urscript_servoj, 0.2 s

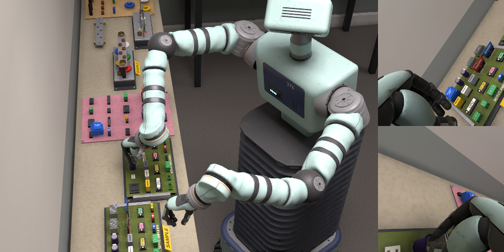R joints 108 41 -110 82 -131 104 -75, 586 -199 863, 0 0 -100, 26 -96 0, 1, tips 12 30 104, 13 49 105, 6 37 62. L joints 81 41 -24 59 101 -101 10, 681 201 1023, 0 0 -100, -71 70 0, 10, tips 13 -28 105, 18 -51 105, 4 -51 106. Torso joints 195. Base. Camera 1195 930 2160, -45 -59 -67, -80 60 0
servoj([1.8823, 0.7107, -1.9231, 1.4325, -2.2849, 1.8232, -1.3035]) # right
rq_move(253) # right
set_thumb([0.012, 0.030, 0.104]) # right
set_index([0.013, 0.049, 0.105]) # right
set_middle([0.006, 0.037, 0.062]) # right
servoj([1.4124, 0.7113, -0.4104, 1.0361, 1.7630, -1.7682, 0.1755]) # left
rq_move(223) # left
set_thumb([0.013, -0.028, 0.105]) # left
set_index([0.018, -0.051, 0.105]) # left
set_middle([0.004, -0.051, 0.106]) # left
set_torso([0.195])
set_base([0.000, 0.000, 0.0000])

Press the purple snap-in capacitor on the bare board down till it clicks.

servoj([1.9113, 0.7565, -1.9279, 1.4816, -2.2596, 1.8822, -1.2630]) # right
rq_move(212) # right
set_thumb([0.014, 0.019, 0.104]) # right
set_index([0.012, 0.060, 0.105]) # right
servoj([1.4082, 0.7197, -0.4098, 1.0584, 1.7691, -1.7742, 0.1905]) # left
set_index([0.018, -0.051, 0.106]) # left
set_base([0.000, 0.000, -0.0001])
